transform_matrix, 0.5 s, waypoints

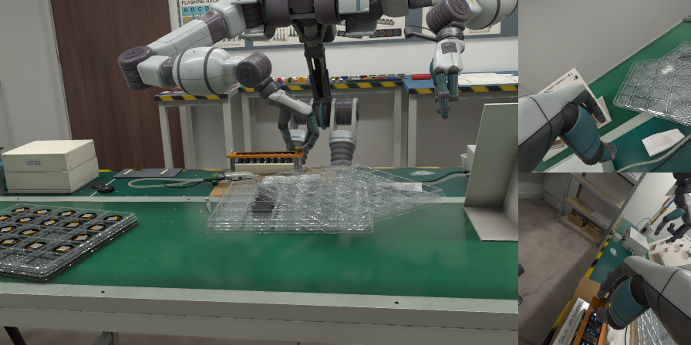R 498 80 88, 0 -1 -100, -17 99 -1, 17, tips 22 40 153, 34 76 154, 9 78 154. L 579 480 208, 1 0 -100, -98 -17 -1, 30, tips 22 -23 153, 22 -93 155, 9 -54 92. Base. Camera 1962 519 441, -90 -35 -27, -34 94 -6
right matrix: -0.986 -0.168 0.000 0.498 -0.168 0.986 -0.010 0.080 0.002 -0.010 -1.000 0.088; gripper: 0.017; thumb: 0.022 0.040 0.153; index: 0.034 0.076 0.154; middle: 0.009 0.078 0.154
left matrix: 0.174 -0.985 0.011 0.579 -0.985 -0.174 0.000 0.480 0.002 -0.011 -1.000 0.208; gripper: 0.030; thumb: 0.022 -0.023 0.153; index: 0.022 -0.093 0.155; middle: 0.009 -0.054 0.092
base: 0.000 0.000 0.000

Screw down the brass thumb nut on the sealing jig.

right matrix: -0.836 0.549 -0.003 0.499 0.549 0.836 0.000 0.081 0.003 -0.002 -1.000 0.088; gripper: 0.002; thumb: 0.022 0.044 0.152; index: 0.033 0.073 0.153; middle: 0.009 0.077 0.153
left matrix: 0.174 -0.985 0.010 0.580 -0.985 -0.174 0.001 0.480 0.001 -0.010 -1.000 0.208; index: 0.022 -0.092 0.155; middle: 0.008 -0.054 0.092
base: 0.001 0.000 0.000
